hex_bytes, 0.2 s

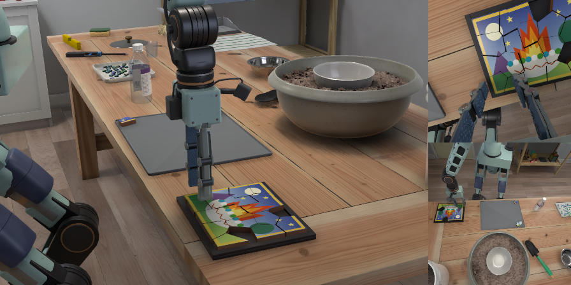R -40 463 989, 0 100 0, 31 -1 -95, 52. Base. Camera 510, -1 37 93, 100 3 0

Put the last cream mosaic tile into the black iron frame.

82C78E7997FF8057919FC800800800
